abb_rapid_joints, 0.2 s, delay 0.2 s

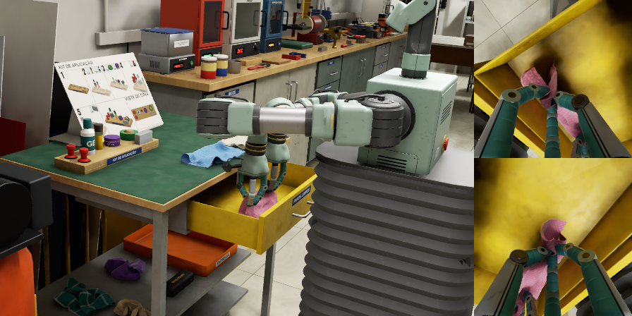R joints 71 26 -83 116 -149 118 47, 416 -76 760, 3 -1 -100, -100 -1 -3, 3, tips 0 -9 147, 9 6 147, -8 3 147. L joints 87 24 -105 116 -129 92 65, 417 72 759, 4 0 -100, 100 0 4, 4, tips 0 0 145, 13 -8 142, -13 -9 147. Torso joints 263. Base. Camera -232 1458 1382, 43 -85 -31, -88 -47 6
T_ROB_R: MoveAbsJ [70.7,26.1,-83.1,115.7,-148.5,118.3,47.2], vmax, fine, tool0;
T_ROB_R: g_MoveTo 3.4;
T_ROB_R: Set_thumb [0.0,-9.1,146.7];
T_ROB_R: Set_index [9.2,6.1,146.7];
T_ROB_R: Set_middle [-8.4,3.3,146.6];
T_ROB_L: MoveAbsJ [87.4,24.4,-104.5,115.6,-129.4,92.5,65.5], vmax, fine, tool0;
T_ROB_L: g_MoveTo 4.5;
T_ROB_L: Set_thumb [0.0,0.0,145.2];
T_ROB_L: Set_index [12.9,-7.8,141.7];
T_ROB_L: Set_middle [-12.8,-9.0,146.7];
Set_torso [262.8];
Set_base [0.0,0.0,0.0];

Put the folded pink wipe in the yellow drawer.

T_ROB_R: MoveAbsJ [70.0,25.9,-87.1,110.2,-149.4,109.9,48.2], vmax, fine, tool0;
T_ROB_R: g_MoveTo 15.3;
T_ROB_R: Set_thumb [0.0,11.3,134.4];
T_ROB_R: Set_index [-14.3,-8.7,128.8];
T_ROB_R: Set_middle [16.9,-9.3,128.3];
T_ROB_L: MoveAbsJ [84.5,23.6,-106.4,109.9,-133.0,88.7,63.5], vmax, fine, tool0;
T_ROB_L: g_MoveTo 6.4;
T_ROB_L: Set_thumb [0.0,-16.1,133.9];
T_ROB_L: Set_index [1.6,-1.0,134.7];
T_ROB_L: Set_middle [12.4,7.5,129.5];
Set_torso [261.4];
